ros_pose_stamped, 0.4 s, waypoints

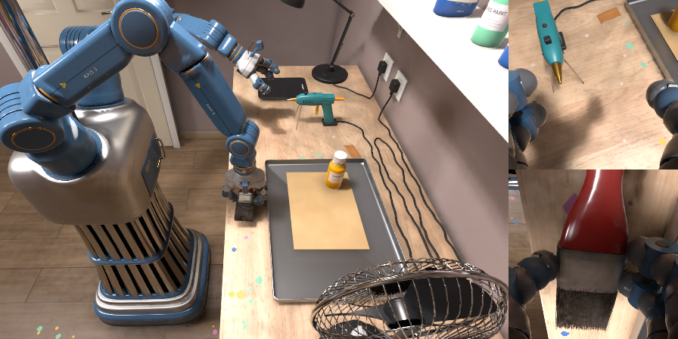R 488 -160 42, 1 0 -100, 100 0 1, 45, tips 0 -36 115, 16 33 117, -15 31 117. L 566 196 212, 79 -21 -58, -26 -97 0, 79, tips 0 51 116, 15 -50 118, -15 -50 117. Camera 501 -709 726, 1 69 -72, 100 -2 0
right_pose: {position: {x: 0.4882, y: -0.1597, z: 0.0424}, orientation: {x: 0.706, y: 0.708, z: 0.005, w: 0.003}}
right_gripper: {position: 0.0452}
right_thumb: {thumb_x: 0.0000, thumb_y: -0.0362, thumb_z: 0.1154}
right_index: {index_x: 0.0155, index_y: 0.0327, index_z: 0.1169}
right_middle: {middle_x: -0.0154, middle_y: 0.0306, middle_z: 0.1171}
left_pose: {position: {x: 0.5665, y: 0.1958, z: 0.2116}, orientation: {x: 0.880, y: -0.115, z: 0.456, w: 0.062}}
left_gripper: {position: 0.0787}
left_thumb: {thumb_x: 0.0000, thumb_y: 0.0515, thumb_z: 0.1159}
left_index: {index_x: 0.0151, index_y: -0.0502, index_z: 0.1179}
left_middle: {middle_x: -0.0153, middle_y: -0.0496, middle_z: 0.1170}

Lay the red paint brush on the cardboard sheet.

right_pose: {position: {x: 0.5538, y: -0.1746, z: 0.0702}, orientation: {x: 0.696, y: 0.718, z: 0.015, w: 0.015}}
right_gripper: {position: 0.0306}
right_thumb: {thumb_x: 0.0000, thumb_y: -0.0213, thumb_z: 0.1106}
right_index: {index_x: 0.0155, index_y: 0.0201, index_z: 0.1129}
right_middle: {middle_x: -0.0154, middle_y: 0.0191, middle_z: 0.1132}
left_pose: {position: {x: 0.5660, y: 0.1959, z: 0.2118}, orientation: {x: 0.880, y: -0.115, z: 0.456, w: 0.062}}
left_gripper: {position: 0.0794}
left_thumb: {thumb_x: 0.0000, thumb_y: 0.0517, thumb_z: 0.1159}
left_index: {index_x: 0.0151, index_y: -0.0505, index_z: 0.1179}
left_middle: {middle_x: -0.0153, middle_y: -0.0499, middle_z: 0.1170}
